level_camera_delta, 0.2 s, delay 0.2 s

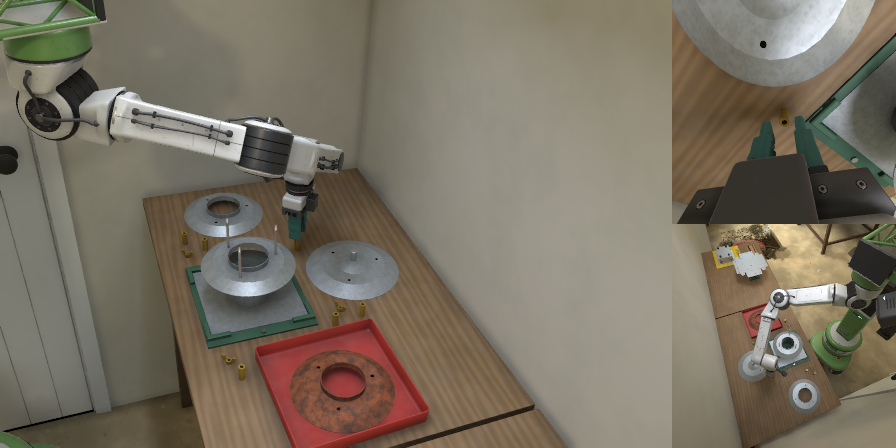R -35 989 1346, 0 100 0, -33 0 -95, 27. Base. Camera 1044, 4 58 81, 100 -6 0

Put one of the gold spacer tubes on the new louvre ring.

R500528500 B500500500
